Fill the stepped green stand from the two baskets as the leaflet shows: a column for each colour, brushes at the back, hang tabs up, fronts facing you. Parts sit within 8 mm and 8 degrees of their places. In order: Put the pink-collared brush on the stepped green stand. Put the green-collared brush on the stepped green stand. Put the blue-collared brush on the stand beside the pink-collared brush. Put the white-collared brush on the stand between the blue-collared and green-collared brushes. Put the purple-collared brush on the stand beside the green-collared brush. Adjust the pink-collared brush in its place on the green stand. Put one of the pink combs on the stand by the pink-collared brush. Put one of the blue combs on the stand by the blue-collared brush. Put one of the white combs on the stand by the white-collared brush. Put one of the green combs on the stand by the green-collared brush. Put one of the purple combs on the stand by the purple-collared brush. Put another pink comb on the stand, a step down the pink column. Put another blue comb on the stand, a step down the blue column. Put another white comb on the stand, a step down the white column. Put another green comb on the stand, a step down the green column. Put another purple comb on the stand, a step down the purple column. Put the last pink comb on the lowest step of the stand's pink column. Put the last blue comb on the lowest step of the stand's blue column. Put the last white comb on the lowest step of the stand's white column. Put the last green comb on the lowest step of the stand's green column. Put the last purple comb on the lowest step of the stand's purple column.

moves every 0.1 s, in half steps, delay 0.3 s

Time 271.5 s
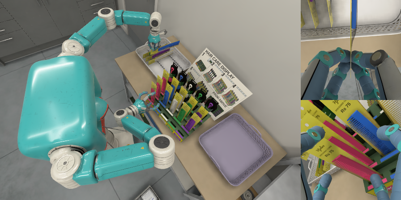C562 R507690352571524566477597489087t500450623i550500623m500551623r450500623e512644273 L508691456500600492597498475000t500506621i506500622m500494622r494500622e436644463

R531428458545522575500 L495394419477516496500
R531428458541522576500 L495394419477516496500
R530428459539524577500 L496400414477518496500
R532430460537528576500 L495406408476518494500
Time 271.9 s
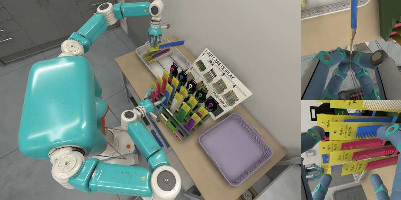C562 R514675343562537569431567527087t500450623i550500623m500551623r450500623e513639247 L507668439500597477593492465000t500506621i506500622m500494622r494500622e438636461

R530430461535530577500 L494418400476516494500
R530430461533532577500 L494428393476516492500
R530430459529534579500 L493442385475516490500
R530430461528536579500 L493454379473516491500
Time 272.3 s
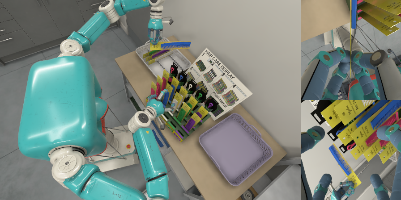C562 R521660334551549571416509554087t500450623i550500623m500551623r450500623e507632227 L507648419500592461587481455000t500506621i506500622m500494622r494500622e443630458

R527430475526538582500 L494470374473516491500
R524434489525542585500e496474506 L494482374475516490500
R518440513522546588500e511476530 L494492382477514489500
R510448533518546589500e521476552 L494496393479510491500
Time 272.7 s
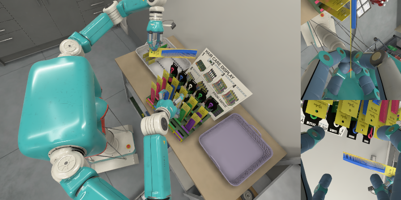C562 R527645326538558572446451568087t500450623i550500623m500551623r450500623e501625217 L506636394499583444580467450000t500506621i506500622m500494622r494500622e450629453

R503456552513546587500 L493498419485508493500
R500462564509548582500 L495498446489506493500
R498472569506544573500 L497498474
R497484567504538563500
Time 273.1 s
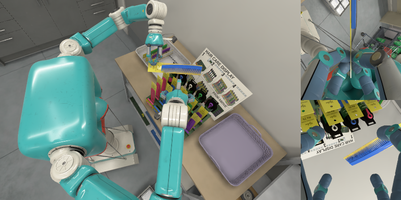C562 R531633330521566572513425565087t500450623i550500623m500551623r450500623e502619222 L505635369499574432572454448000t500506621i506500622m500494622r494500622e458632447

R498500556503526542500 L497496499
R499512543502514523500
R500510523501506508500
hold
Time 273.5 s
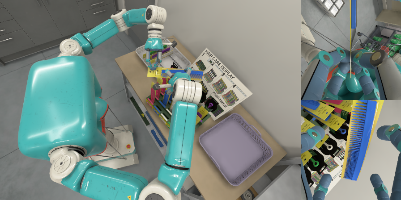C562 R531629344507570571566443549087t500450623i550500623m500551623r450500623e507615239 L504635364499571430570450449000t500506621i506500622m500494622r494500622e460634444

L497498499
hold
R496498501
R499508520501504502500
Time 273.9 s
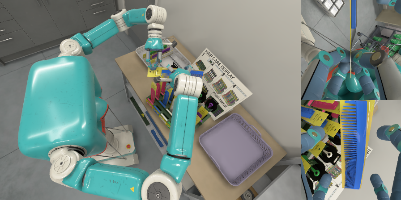C562 R531631349506570571571447546087t500450623i550500623m500551623r450500623e509616245 L504635364499571430570450449000t500506621i506500622m500494622r494500622e460634444

R499520537501506504500
R500524540e505502530
R499524532t500505500i496500500m500496500r504500500
R498512518500500500500t500506500i495500500m500495500r505500500
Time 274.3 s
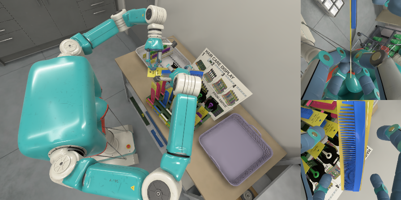C562 R531633351506570571573448545087t500450623i550500623m500551623r450500623e509616246 L504635364499571430570450449000t500506621i506500622m500494622r494500622e460634444

R498504505i495500500m500495500r505500500
R498498501t500505500i495500500m500495500r505500500
Rt500505500i495500500m500495500r505500500
Ri495500500m500495500r505500500
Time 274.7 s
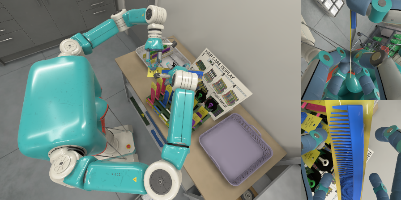C562 R531637357506570571573448544080t500454623i547500623m500547623r453500623e510617251 L504635364499571430570450449000t500506621i506500622m500494622r494500622e460634444

Rt500505500i495500500m500495500r505500500
Rt500499500i495500500m500495500r505500500
Rt500499500i499500500m500499500r505500500 Lt500486491i479500484m499522485r523500484
Rt500505499i493500499m500493499r507500499 L497496499t500495498i492500496m500508496r508500496
